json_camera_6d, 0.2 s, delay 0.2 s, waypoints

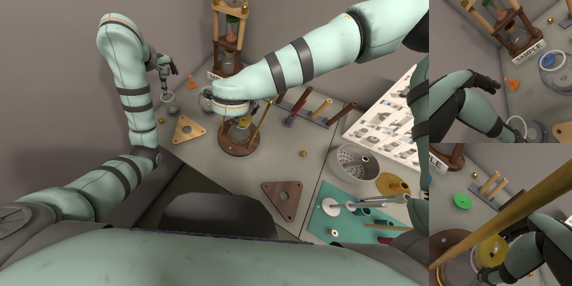R 98 -86 481, 1 43 90, 75 -60 28, 49, tips 13 7 104, 17 69 105, 3 68 105. L -151 -209 488, 1 43 90, -23 88 -42, 81, tips 13 10 103, 18 -89 104, 3 -90 105. Base. Head 4 55. Camera 1320, -1 -43 -90
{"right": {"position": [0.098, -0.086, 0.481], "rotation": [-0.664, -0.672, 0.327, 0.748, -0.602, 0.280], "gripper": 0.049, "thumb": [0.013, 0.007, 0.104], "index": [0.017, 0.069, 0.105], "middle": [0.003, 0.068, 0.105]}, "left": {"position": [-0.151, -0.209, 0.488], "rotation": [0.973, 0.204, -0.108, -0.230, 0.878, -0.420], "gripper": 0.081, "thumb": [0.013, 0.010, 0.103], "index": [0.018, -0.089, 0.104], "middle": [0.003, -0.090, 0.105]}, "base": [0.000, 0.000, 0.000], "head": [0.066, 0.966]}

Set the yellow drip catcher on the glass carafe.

{"right": {"position": [0.098, -0.082, 0.489], "rotation": [-0.662, -0.672, 0.332, 0.750, -0.600, 0.279], "gripper": 0.035, "thumb": [0.014, 0.024, 0.103], "index": [0.017, 0.057, 0.104], "middle": [0.003, 0.062, 0.104]}, "left": {"position": [-0.151, -0.209, 0.489], "rotation": [0.976, 0.190, -0.104, -0.216, 0.881, -0.422], "gripper": 0.081, "thumb": [0.013, 0.010, 0.103], "index": [0.018, -0.089, 0.104], "middle": [0.003, -0.089, 0.105]}, "base": [0.000, 0.000, 0.000], "head": [0.066, 0.966]}
